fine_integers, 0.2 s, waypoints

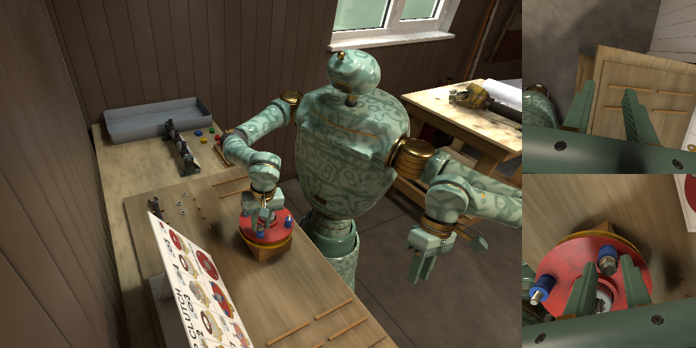R 517 11 169, 0 0 -100, 84 -54 0, 27. L 400 413 220, 31 15 -94, 91 -35 24, 32. Base. Camera 988 414 832, -60 -52 -61, -69 72 5
51720,1136,16910,27537,15102,-59,2702,39969,41287,22030,24816,17613,5294,3187,0,0,0

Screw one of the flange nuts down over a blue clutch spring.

51738,1111,16828,27523,15121,-82,699,39970,41280,22013,24818,17614,5293,3187,-9,18,1
